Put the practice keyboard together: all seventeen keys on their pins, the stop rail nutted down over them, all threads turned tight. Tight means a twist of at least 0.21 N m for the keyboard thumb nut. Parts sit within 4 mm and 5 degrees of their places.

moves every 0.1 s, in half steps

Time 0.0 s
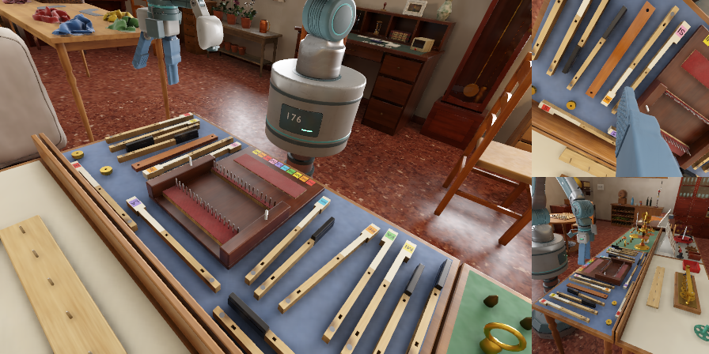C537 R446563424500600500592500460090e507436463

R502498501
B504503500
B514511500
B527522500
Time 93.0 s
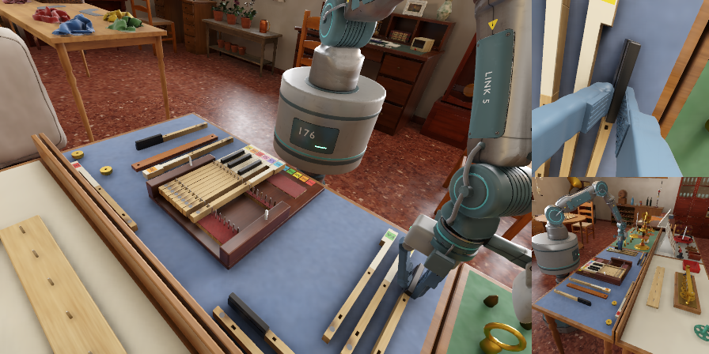C537 R583617319500600500574500433010e574476375

R484448517
R469424530498500499500
R449412545
R435420559
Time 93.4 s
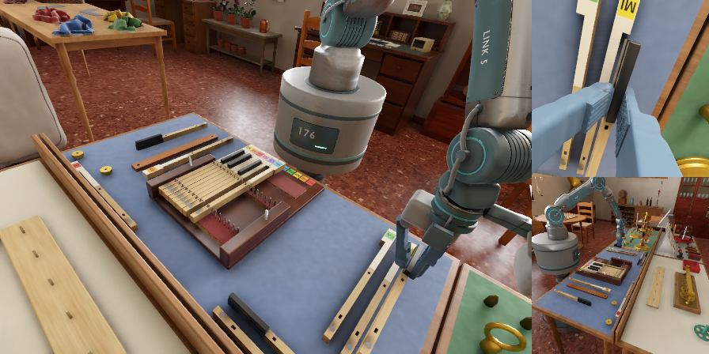C537 R578605324500600499574499433010e570464382

R423442571501500498500
R416462576499500497500
R412482581
R412492581498500499500
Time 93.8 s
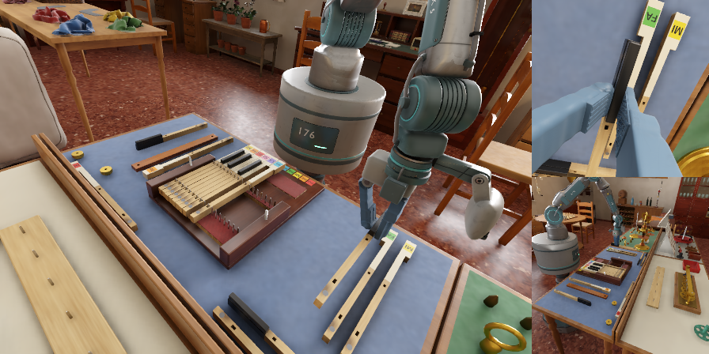C537 R561596338502600498574497433010e560452392

R412498581
R412498581498500499500
R411498583
R411496583498500499500
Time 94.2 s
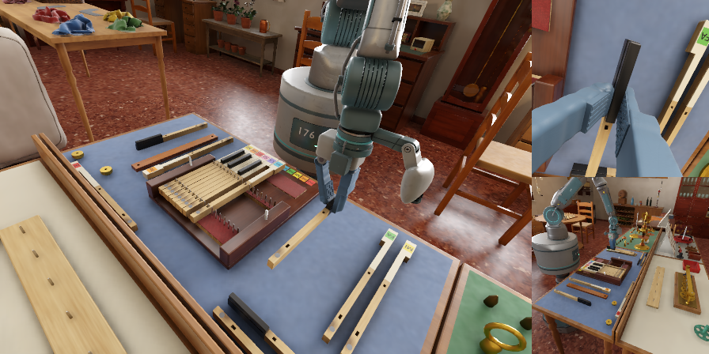C537 R544596354504600496574495433010e549446398

R411498583
R410498580498500499500
R410498580
R410498580498500499500
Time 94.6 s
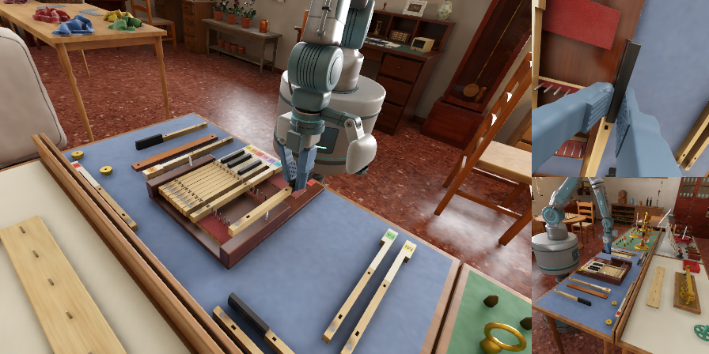C537 R526596370505600495574493433010e536443406

R411500583
R413502582500500500500
R423514571500500500500
R437526559500500500500
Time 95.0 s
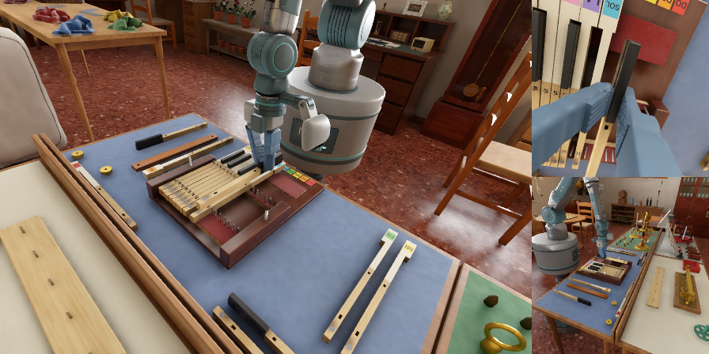C537 R509597385507600494574491433010e523442414

R459530539
R480522522
R495512507
hold
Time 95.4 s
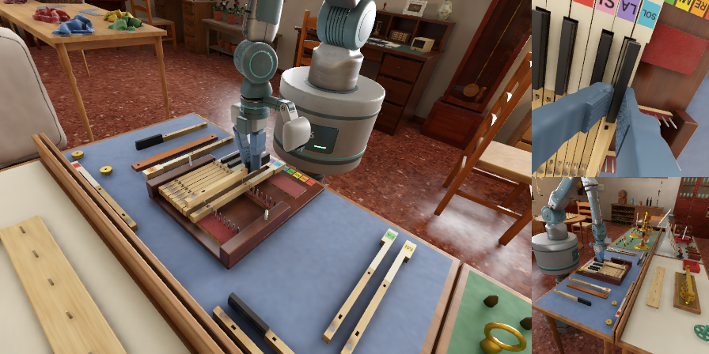C537 R503602391507600494574491433010e516446414

hold
R502496501
hold
R502500501
R504506500
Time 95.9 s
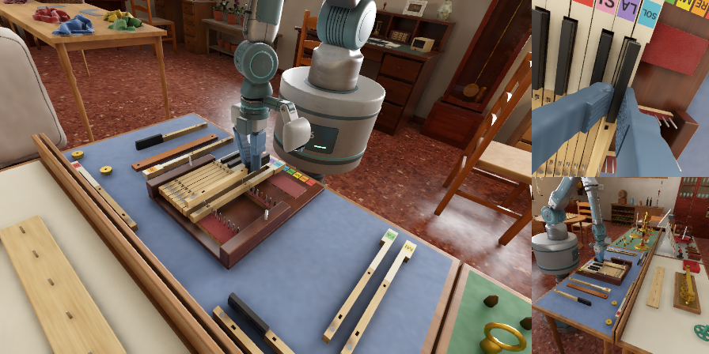C537 R503602390507600494574491433010e516446414

R504510500
R504512502498500499500
R502512501
R501514503
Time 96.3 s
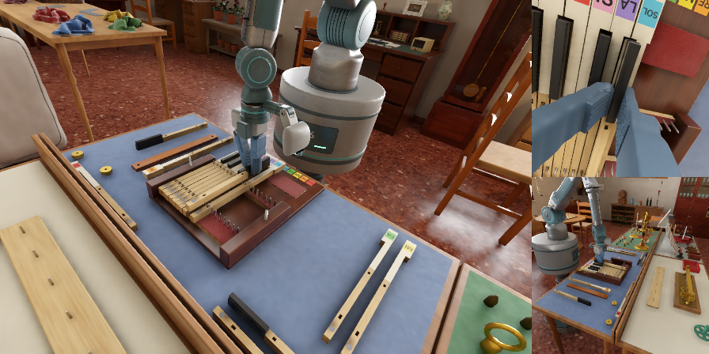C537 R503604390507600494574490433010e514448413

R502514501
R501516503
R501512503
hold
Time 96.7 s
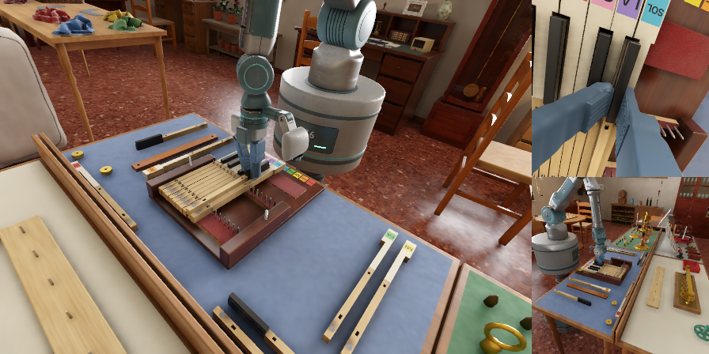C537 R503608390507600493574490433010e512451411

hold
hold
R502500501500500500510
R502500501500500500504
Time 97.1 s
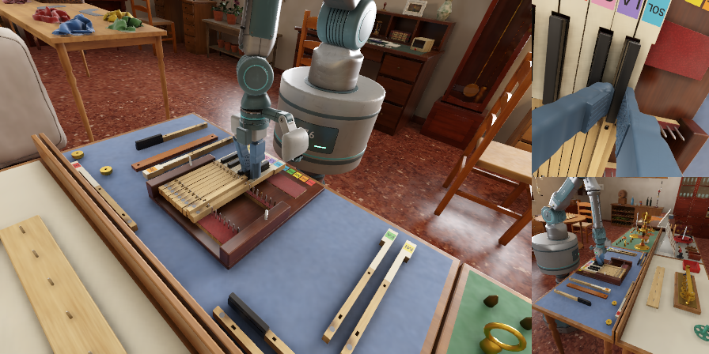C537 R503608390507600493574490433010e512451411

hold
hold
R501500503
R502500501500500500500
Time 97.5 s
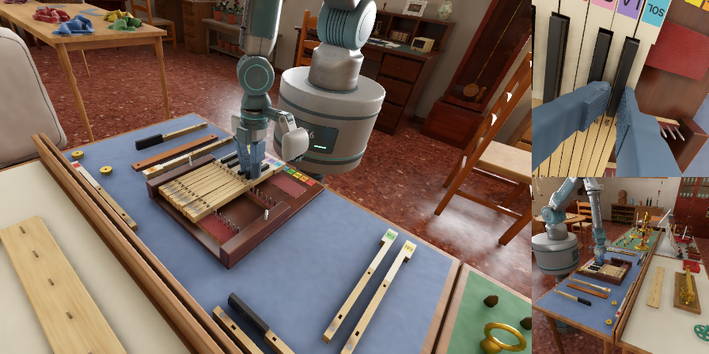C537 R503608390507600493574490433013e512451411

hold
hold
hold
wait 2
R503490499
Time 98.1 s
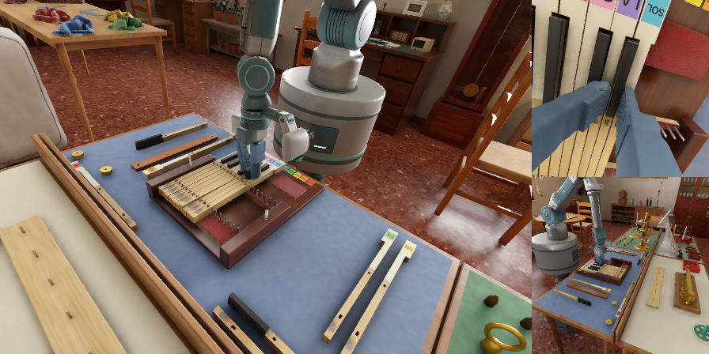C537 R503608390507600494574491433013e513451410

R503478499
R501468503500504500500
R496468509500510500503
R485478520500526500500
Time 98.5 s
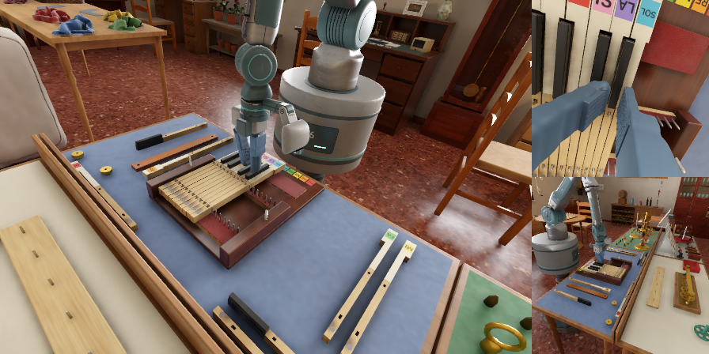C537 R503603391507600493571491430014e515447414

R470490533500542500500
R456498546502560501500
R447500555502572501500
R445500561502578501500
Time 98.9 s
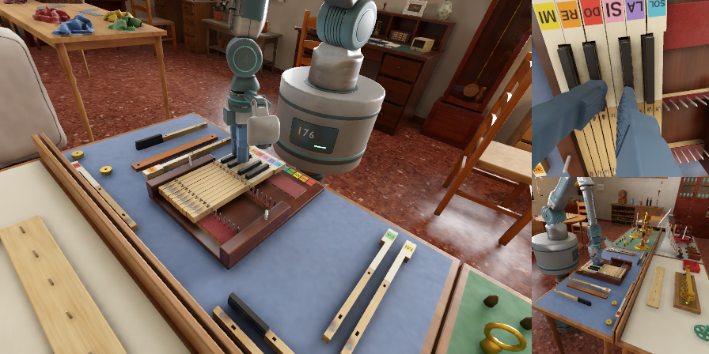C537 R493602400504600492535491407017e510446420

R445498561504578502500
R445498561504578502500
R443500560504578502500
R445502561504578502500
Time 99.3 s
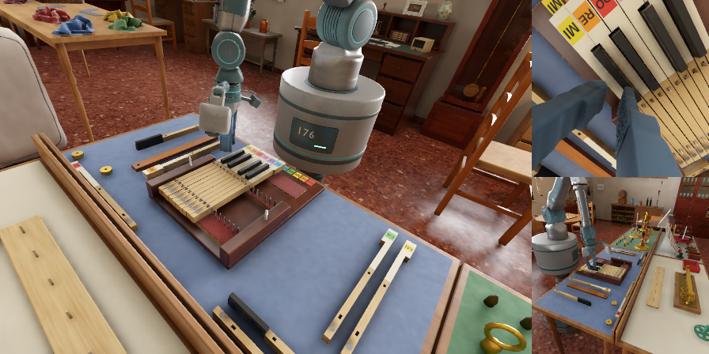C537 R481602412500600493481493402017e504446429

R445500561504578502500
R446498562502578501500
R445498561502578501500
R445500561503578499500
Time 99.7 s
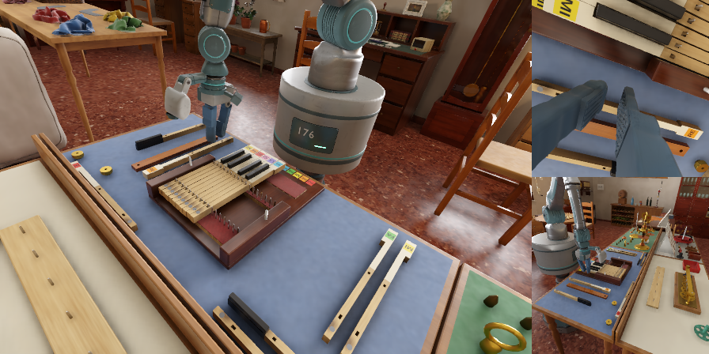C537 R471602422497600495438495422017e498446437

R445500561503578499500
R446498562503578499500
R445498561503578499500
R445498561503578499500
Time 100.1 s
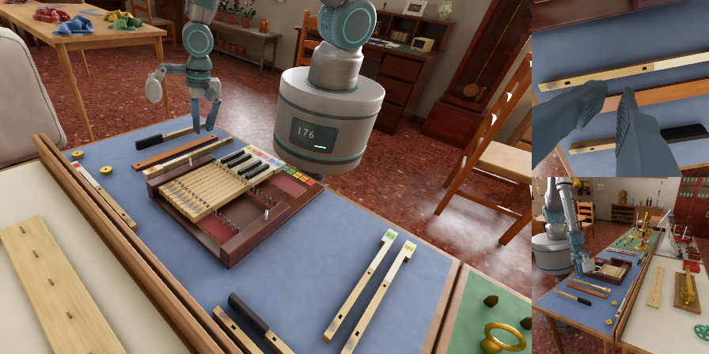C537 R458602435498600498404497472017e493448445

R445498561501580498500
R445496561501580498500
R445498559501578498500
R445504559501578498500
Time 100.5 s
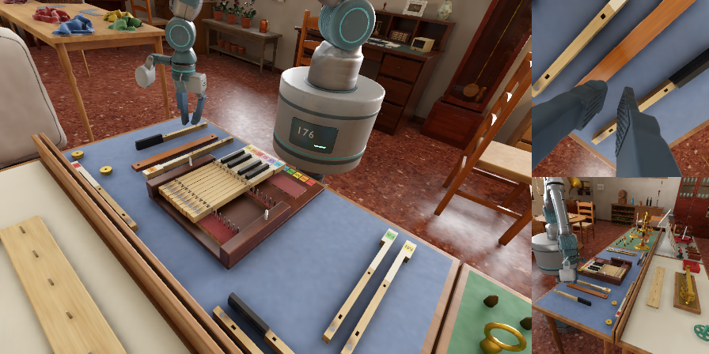C537 R448602446499600499402499520017e488451453

R446512557501576498500
R453528551500568500500
R462540542500556500500
R477538527502536501500
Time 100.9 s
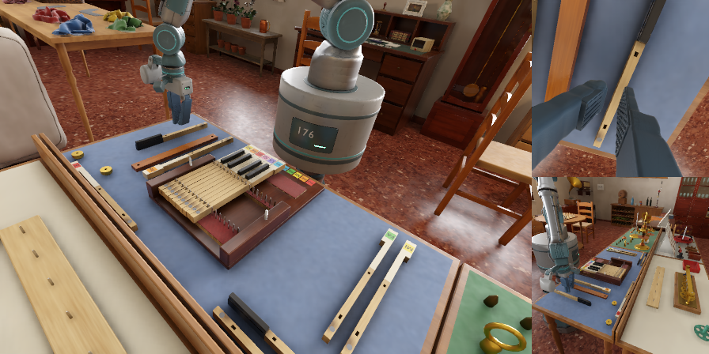C537 R437609457501600499424501565017e481458460

R486524516502518501500
R498508505501506503500
hold
hold
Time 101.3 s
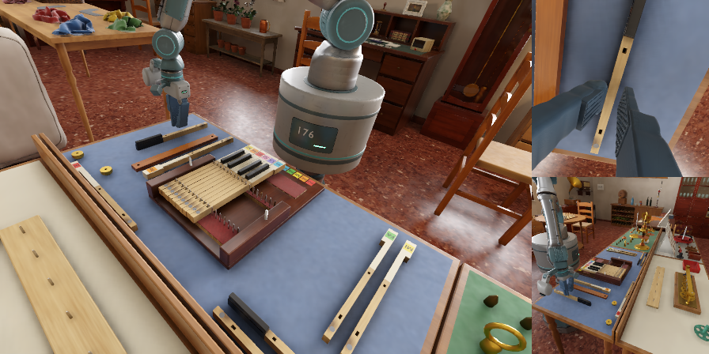C537 R436611458500600500428500569017e479461461

R503498499500500500500
hold
R502502501
R502510501
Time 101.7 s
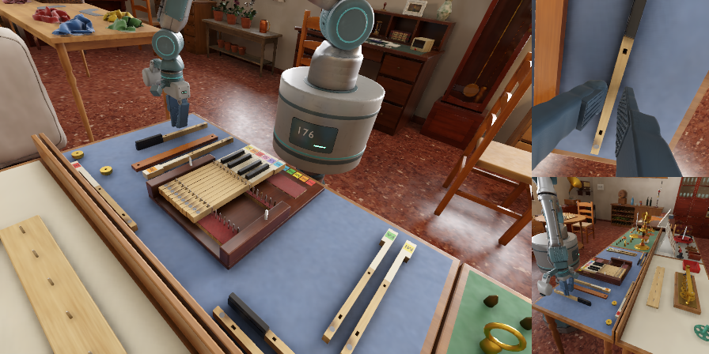C537 R436612458500600500428500569017e479461461

R503518499
R503526497
R503526497
R505526498
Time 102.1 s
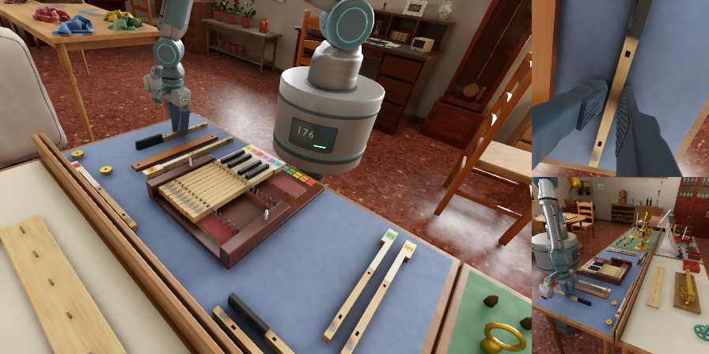C537 R437617457500600500428500569017e476465460

R503518499
R503512499
R502506501
hold
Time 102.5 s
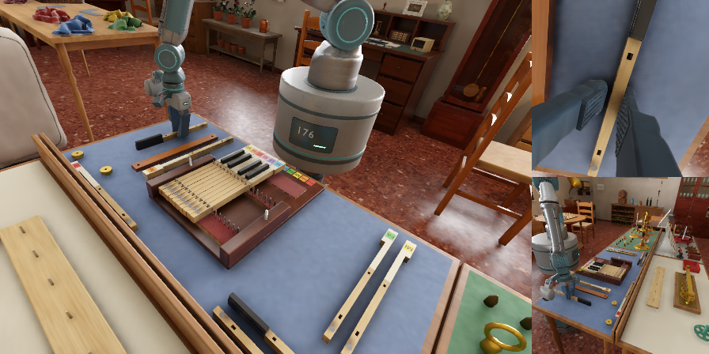C537 R437620457500600500428500569017e475468460

hold
R502498501500500500483
hold
hold
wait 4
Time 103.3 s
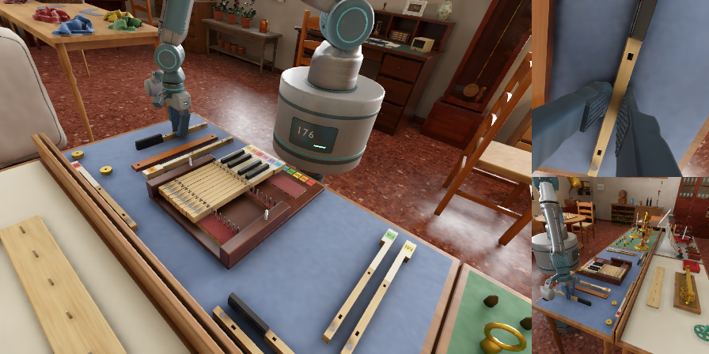C537 R437620457500600500428500569011e475468460

hold
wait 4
R504500500
hold
hold
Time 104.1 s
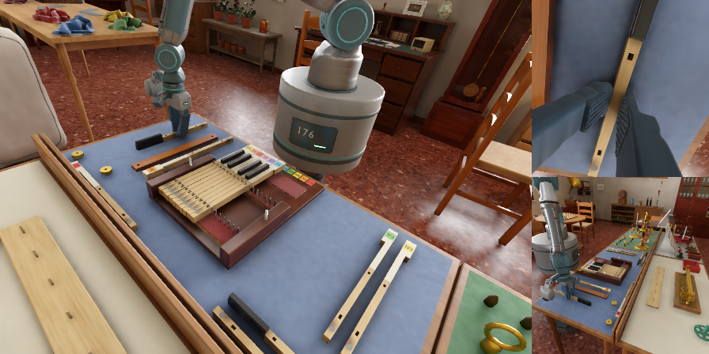C537 R437620457500600500428500569011e475468460

R504500500
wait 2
R504492500
R505480498500498500500
R509452491500488500500
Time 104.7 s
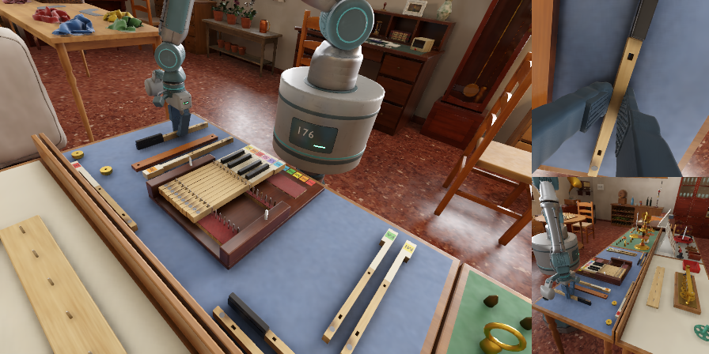C537 R437619457500600500427500569011e475466460

R516426479500478500500
R527408464500462500500
R534408452500450500500
R538426443500440500500
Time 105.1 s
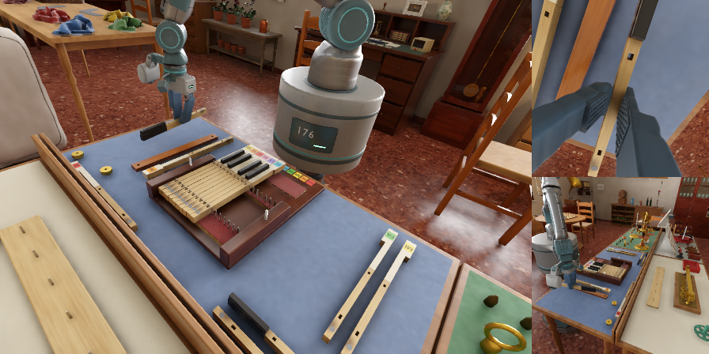C537 R441605452499600500416499554011e486454456

R540450439500436500500
R541476437500436500500
R541490437498436499500
R541498437498436499500
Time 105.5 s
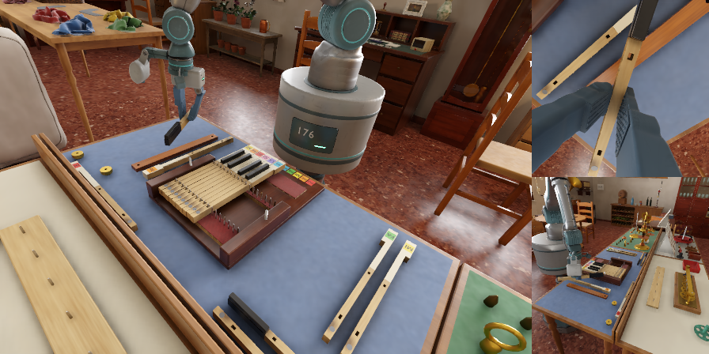C537 R449597438499600501400499507011e493448448

R542498440498436499500
R542498440500438500500
R542496440500438500500
R543498438498436499500
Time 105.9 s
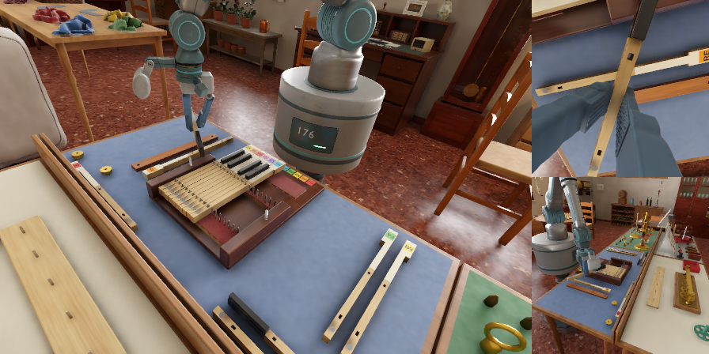C537 R457597426499600501407499463011e497446441

R541496437497436501500
R542498440497436501500
R542496440498436499500
R543498438498436499500
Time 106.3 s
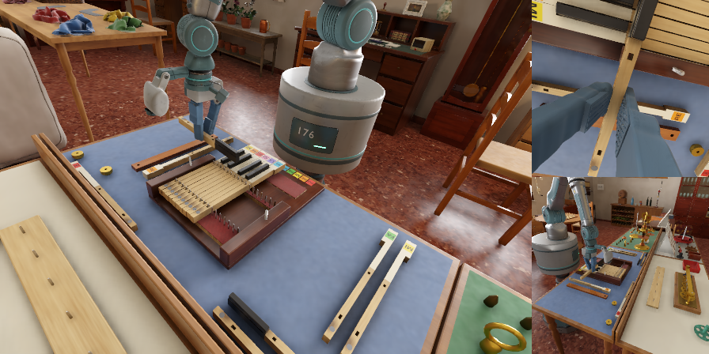C537 R465597413499600499432499426011e501446433

R541496437498438499500
R543496438498438499500
R540496439498436499500
R541498437498436499500
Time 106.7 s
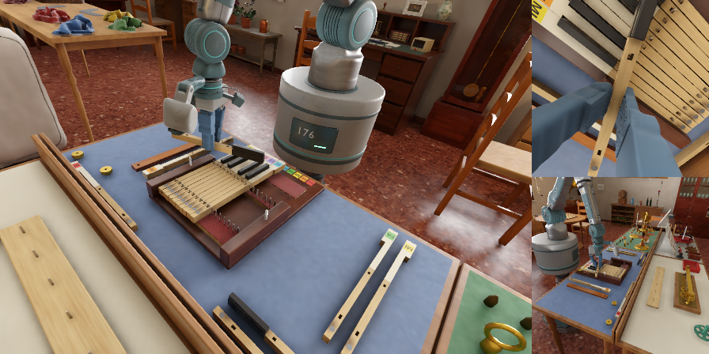C537 R473597401500600498471498404011e506445426

R543498438498436499500
R543498438497436501500
R542496440497436501500
R542496440500436500500
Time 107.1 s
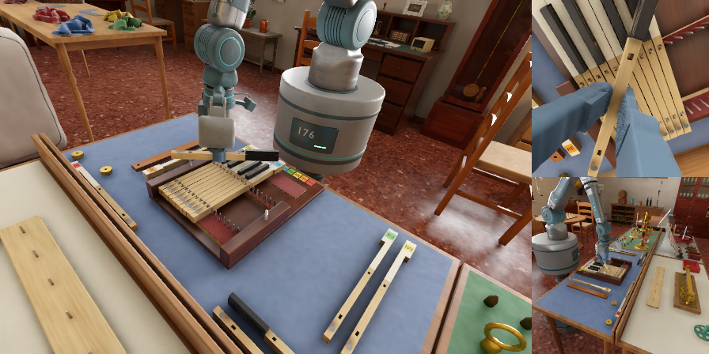C537 R481597388500600498515498401011e511446418

R542498440500436500500
R541502437498438499500
R539508441498440499500
R536524448499446497500
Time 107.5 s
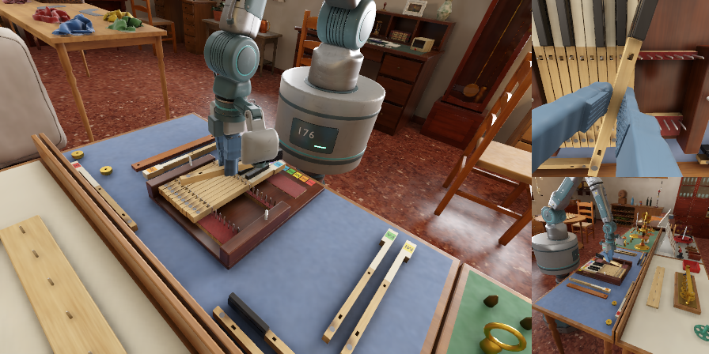C537 R489598376501600498556498417011e516448411

R530536456498454499500
R521536472498470499500
R510522487500484500500
R505508498
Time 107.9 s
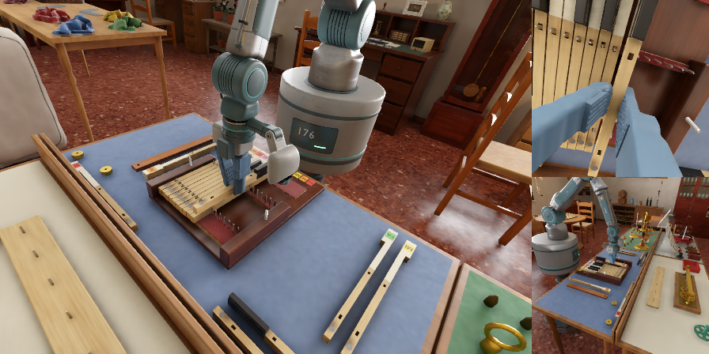C537 R494604369502600498574497433011e516454404

hold
hold
hold
R499502502
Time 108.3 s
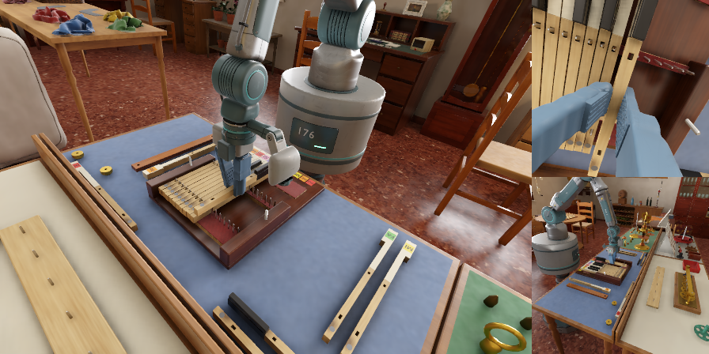C537 R494605369502600498574497433011e516454404

R497508503
R497512501
R499512502
R502512501
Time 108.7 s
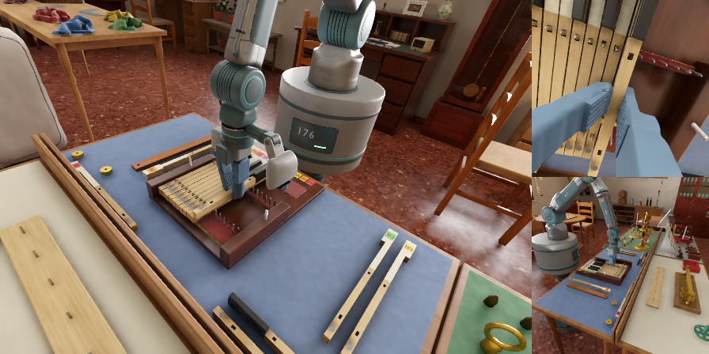C537 R493607369503600499574497433011e515456403

R502514501
R502514501
R502512501
hold
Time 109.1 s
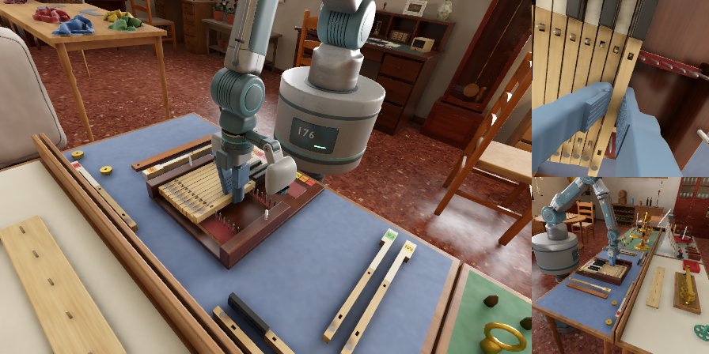C537 R493611369503600499574497433011e514458401

R502500501
hold
hold
R501498503498500499510
R501498503498500499506
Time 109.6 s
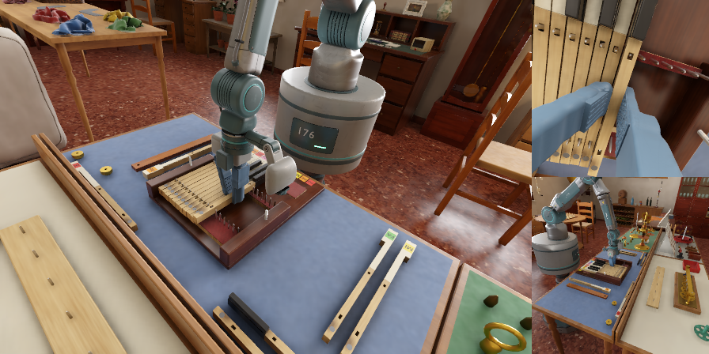C537 R493611369503600498574497433011e514458401

hold
R501504503
hold
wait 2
R502502501500500500500
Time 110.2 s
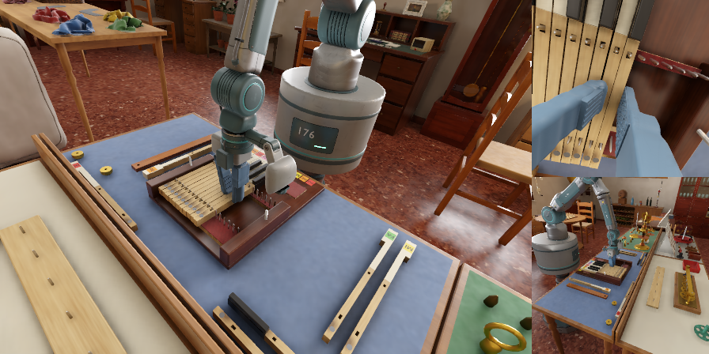C537 R493610369503600498574497433017e514458401

hold
hold
R503494499
R505480498
